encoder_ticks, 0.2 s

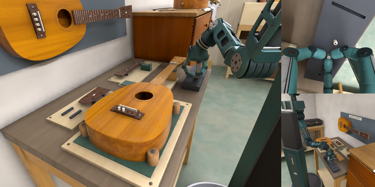R joints 109 17 93 32 -84 129, -9 -426 15, -1 0 -100, -58 81 0, 12, tips 0 -15 136, 13 7 137, -12 7 137. Torso joints 745. Base. Camera 457 192 343, -25 -83 -50, -95 30 -2
3293,2236,3101,2410,1089,3511,12,0,-15,136,13,7,137,-12,7,137,745,0,0,2048

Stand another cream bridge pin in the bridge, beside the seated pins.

3293,2236,3101,2410,1089,3510,4,0,-11,136,8,5,137,-7,4,137,745,0,0,2048
